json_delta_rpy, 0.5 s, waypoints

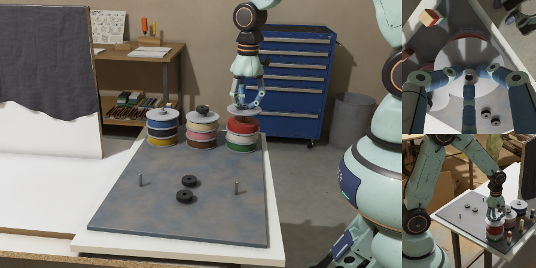R 350 -178 207, 0 0 -100, -27 96 0, 22, tips 0 -18 146, 16 10 146, -16 10 146. Base. Camera 411 840 554, 6 -91 -41, -100 -7 2

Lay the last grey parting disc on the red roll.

{"arm": {"position": {"x": 0.1, "y": 0.0, "z": -10.8}, "grip": 0.05, "thumb": {"thumb_x": 0.0, "thumb_y": 10.6, "thumb_z": -4.7}, "index": {"index_x": -11.9, "index_y": -7.3, "index_z": -5.7}, "middle": {"middle_x": 11.8, "middle_y": -7.3, "middle_z": -5.7}}}
